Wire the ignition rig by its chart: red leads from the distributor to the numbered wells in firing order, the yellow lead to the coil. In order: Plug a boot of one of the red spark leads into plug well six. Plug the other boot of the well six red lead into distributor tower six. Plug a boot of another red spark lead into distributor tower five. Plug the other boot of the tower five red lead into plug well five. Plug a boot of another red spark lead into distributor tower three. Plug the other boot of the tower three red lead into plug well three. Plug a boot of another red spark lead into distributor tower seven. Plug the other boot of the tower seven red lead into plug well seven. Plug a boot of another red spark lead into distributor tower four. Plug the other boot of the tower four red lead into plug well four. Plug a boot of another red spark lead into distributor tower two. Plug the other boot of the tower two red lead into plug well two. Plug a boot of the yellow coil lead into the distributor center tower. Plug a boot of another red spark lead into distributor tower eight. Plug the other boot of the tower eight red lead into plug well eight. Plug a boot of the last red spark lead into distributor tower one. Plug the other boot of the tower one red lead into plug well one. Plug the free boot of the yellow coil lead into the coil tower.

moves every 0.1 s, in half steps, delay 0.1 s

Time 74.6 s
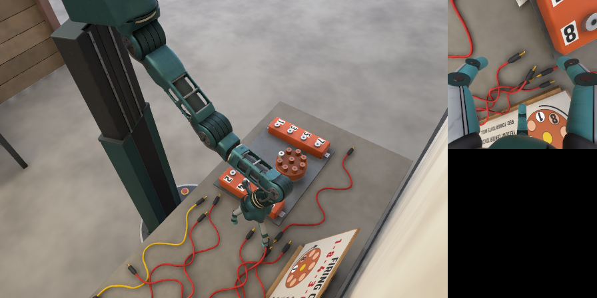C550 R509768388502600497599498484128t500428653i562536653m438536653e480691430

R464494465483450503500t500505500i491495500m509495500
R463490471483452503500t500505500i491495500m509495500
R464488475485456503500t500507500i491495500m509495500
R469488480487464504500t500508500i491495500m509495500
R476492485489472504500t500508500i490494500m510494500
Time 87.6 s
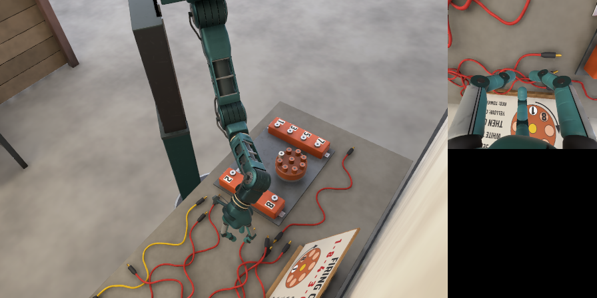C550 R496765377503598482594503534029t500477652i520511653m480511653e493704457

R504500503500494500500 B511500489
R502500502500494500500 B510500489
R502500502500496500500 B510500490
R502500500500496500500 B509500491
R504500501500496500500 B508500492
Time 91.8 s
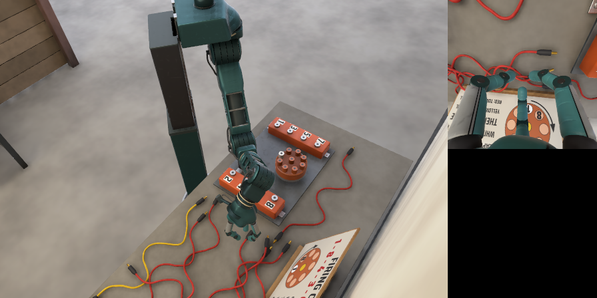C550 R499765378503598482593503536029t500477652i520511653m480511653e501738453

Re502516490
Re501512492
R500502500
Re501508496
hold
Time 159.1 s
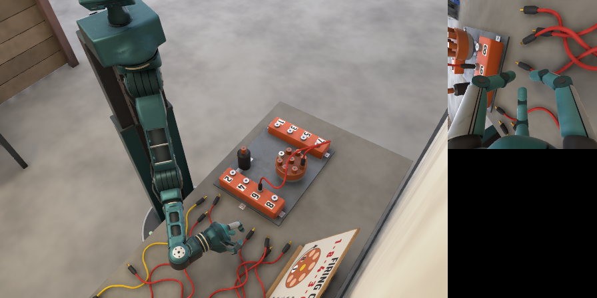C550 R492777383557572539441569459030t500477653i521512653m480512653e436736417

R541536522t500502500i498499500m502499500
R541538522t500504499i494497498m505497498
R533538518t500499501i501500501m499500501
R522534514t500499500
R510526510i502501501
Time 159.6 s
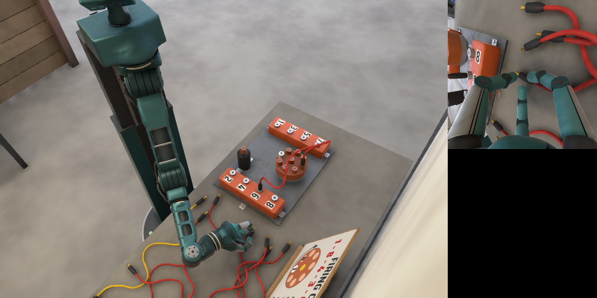C550 R502785388557572540441569459021t500481652i516509652m484509651e440736419

R505518507
R503510505
hold
Ri502501500
Rm498501501
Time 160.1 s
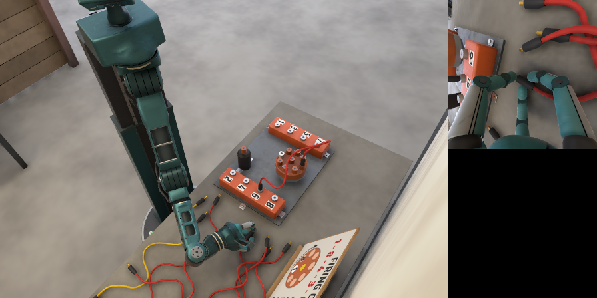C550 R503789390558572539441570459023t500479652i517510652m483510652e441736418

Ri502501501
Ri502501501m497502501
Rt500508500i491495500m509495500
Ri484491493m516491493
Rt500507500i486492493
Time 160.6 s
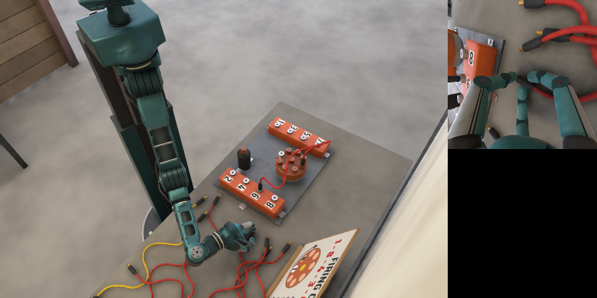C550 R503789390557572539441570459021t500481652i516509652m484509652e441736418

Ri488494493m512494493
Ri488495494
Rt500502500i488495494
Rt500503500i488495494
hold
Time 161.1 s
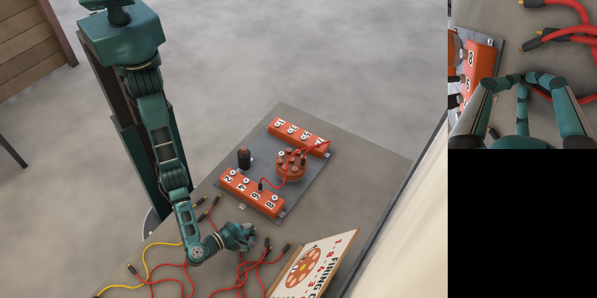C550 R503789390557572539441570459013t500487653i514508652m487508652e441736418

hold
Rt500500499
Rt500500498
Rt500500497
hold
Rt500502499
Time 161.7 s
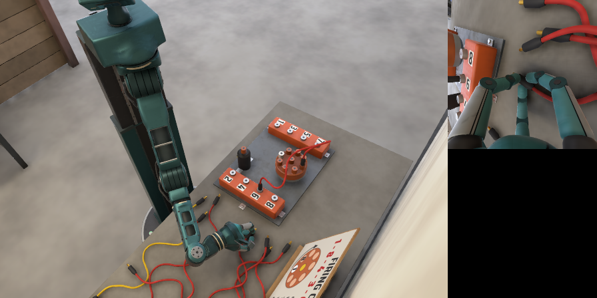C550 R503789390557572539441570459013t500487652i514508652m487508652e441736418

Rt500502501
hold
R500500500
R500496500
R500492502t500499501
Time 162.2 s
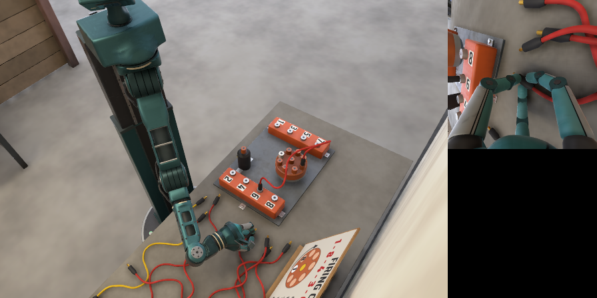C550 R503789390557572539441570459013t500488652i514508652m486508652e441736419

R500486502t500498501
R500482502
R500478500t500498501
R500478500
R500482500t500499501
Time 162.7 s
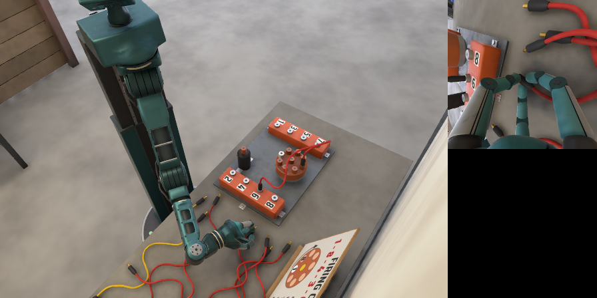C550 R503786390557572539441569459013t500487653i514508652m486508652e441737420

R500490500
Rt500503499
Rt500504497
Rt500504497
Rt500504497
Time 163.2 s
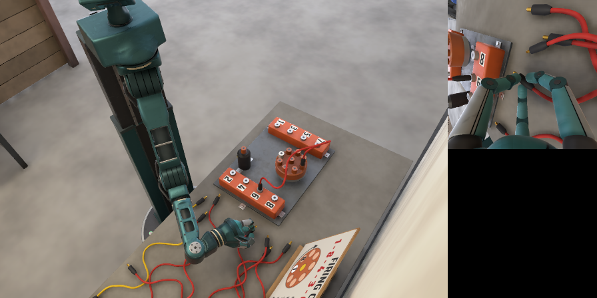C550 R503783390557572539441569459012t500489652i514508652m487508652e441738421

Rt500502498
Rt500500499
hold
hold
Rt500497504
Rt500496506
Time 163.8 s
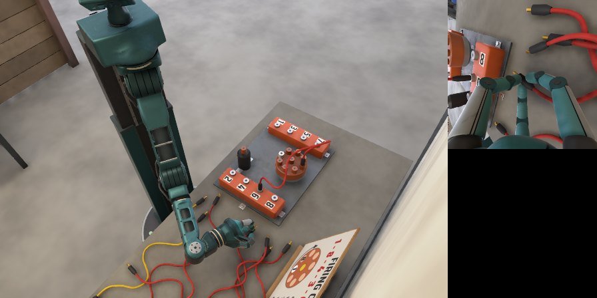C550 R503783390557572539441570459012t500489650i514508652m487508652e441738421

Rt500495506
hold
Rt500501499
R500494500t500504495
R498476500
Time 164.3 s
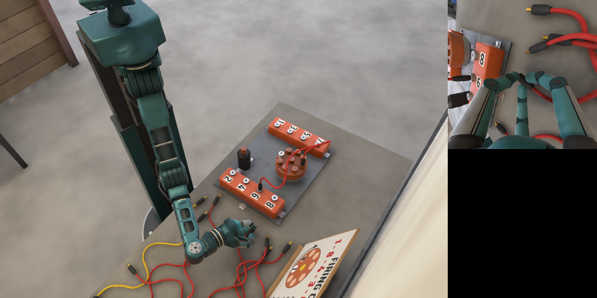C550 R503783390557572539441570459015t500485656i514508652m487508652e441738421

R498458502500500498500
R496440501503502496500
R494428501508506491500
R492422499513506484500
R491422496518506481500
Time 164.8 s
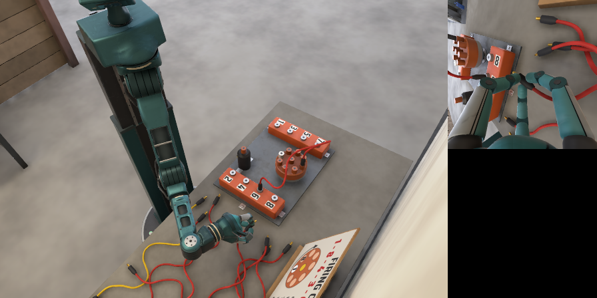C550 R503771390560569540442572462013t500487652i514508652m487508651e439739424

R489422494521504477500
R487422492521502477500
R487420492521498477500
R488418490518496479500
R488420490518494481500
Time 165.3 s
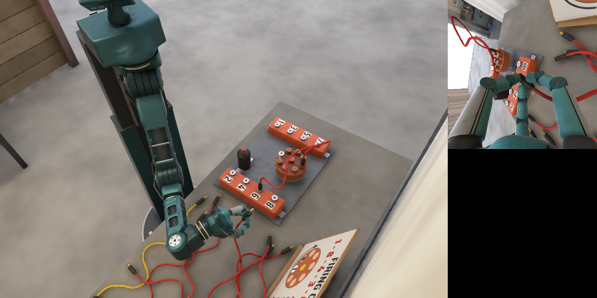C550 R500750389573549548456587477013t500487652i514508652m487508651e436738421

R486420487516492481500
R485420485516492479500
R485420485516490479500
R486420485516488479500
R486420487516490481500
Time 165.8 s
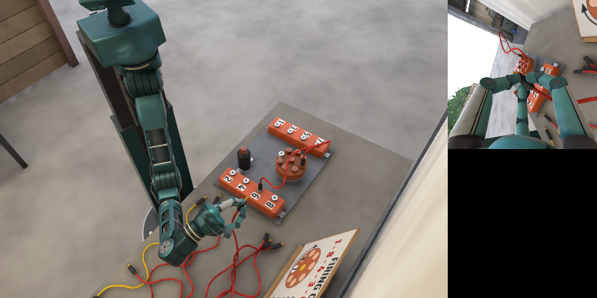C550 R496728385576527559474596489013t500487652i514508652m487508651e436734414

R484420487516492481500
R484420487516496481500
R485420485518498481500
R484424487517498483500
R486432487515498485500
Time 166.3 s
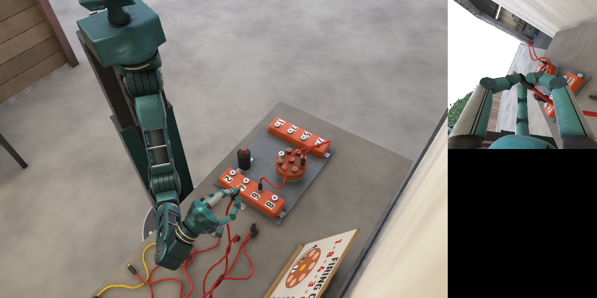C550 R492706381575505566492600502013t500487652i514508652m487508651e437730408

R490444490513500486500
R493458493510500490500
R494472497507500493500
hold
hold
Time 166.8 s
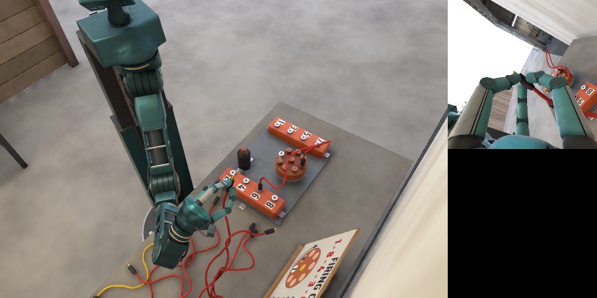C550 R489692379574490567502599512013t500487652i514508652m487508651e437728406

hold
hold
hold
R502498502
hold
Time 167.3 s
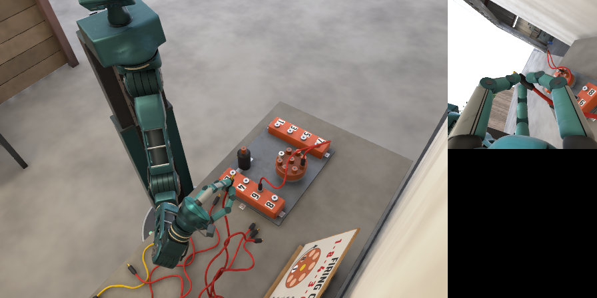C550 R489692379574490567503599513013t500487652i514508652m487508651e437728407

hold
hold
hold
hold
hold
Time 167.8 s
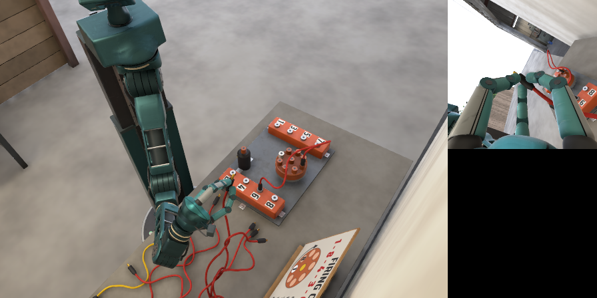C550 R489692379574490567503599513013t500487652i514508652m487508651e437728407

hold
hold
hold
hold
hold
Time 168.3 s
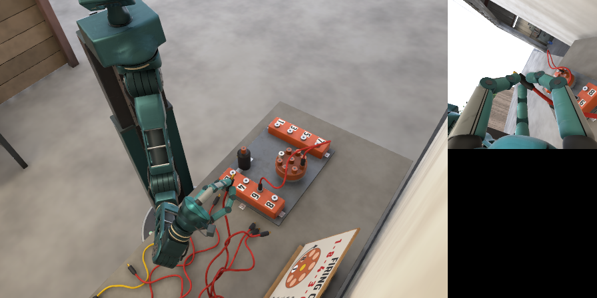C550 R489692379574490567503599513013t500487652i514508652m487508651e437728407

hold
hold
hold
hold
hold
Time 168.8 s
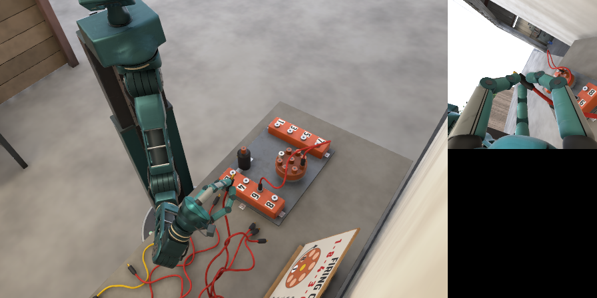C550 R489692379574490567503599513013t500487652i514508652m487508651e437728407

hold
hold
hold
hold
hold
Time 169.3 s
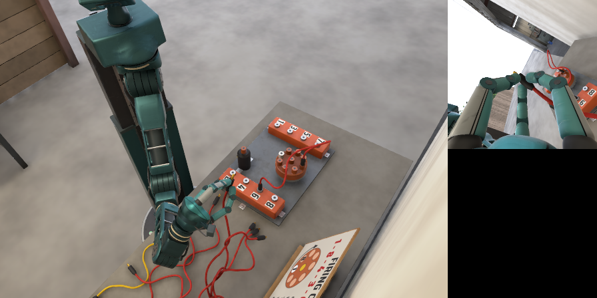C550 R489692379574490567503599513013t500487652i514508652m487508651e437728407

hold
hold
hold
hold
hold
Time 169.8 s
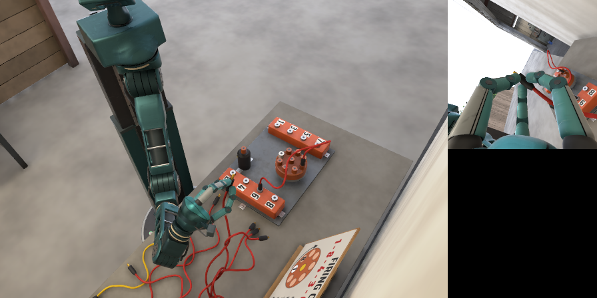C550 R489692379574490567503599513013t500487652i514508652m487508651e437728407

hold
hold
hold
hold
hold
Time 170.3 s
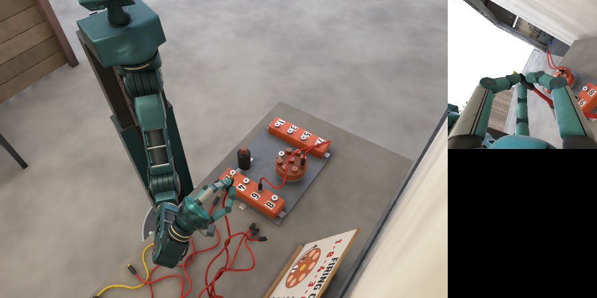C550 R489692379574490567503599513013t500487652i514508652m487508651e437728407

R506498491502508498500
R512498480505518497500
R514498470505528495500
R515496462505534493500
R514494458505540493500
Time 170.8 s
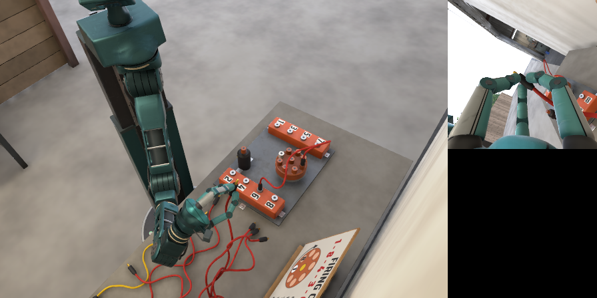C550 R492692374582486555507599515013t500487652i514508652m487507651e436730408

R512494457503542493500
R506492458501544494500
R499490461501546496500
R493488462501548496500
R489486463500546498500
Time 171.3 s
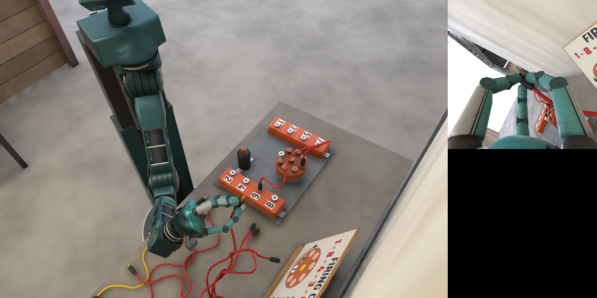C550 R494690361596480519518598512013t500487652i514508652m487507651e434735415

R484484464500546500500
R482486464500546500500
R480486464500546498500
R480486466500546498500
R477488469500546500500
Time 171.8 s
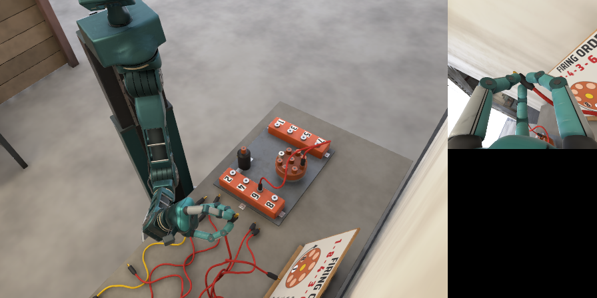C550 R489686350595480478522598504013t500487652i514508652m487507651e432740424

R473490472500546500500
R468490478500546500500
R465490481500546500500
R460492486500544498500
R457494490500544498500
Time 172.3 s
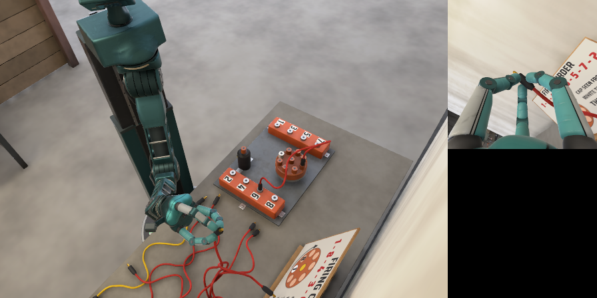C550 R481683343578480441521598495013t500488652i514508652m487507651e432744432

R457494492500542500500
R460494495500536500500
R468496496498528500500
R476496500498520500500
R488498500500510500500
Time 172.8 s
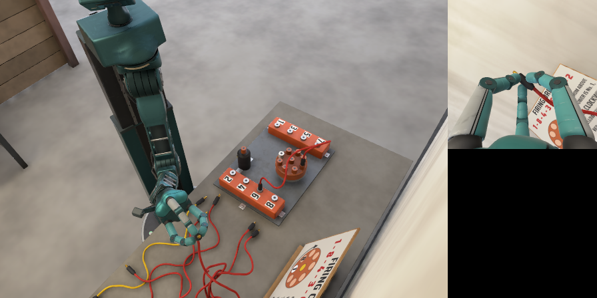C550 R470682340556479420519597488013t500488652i514508652m487507651e432746440

hold
hold
hold
R500500500
hold
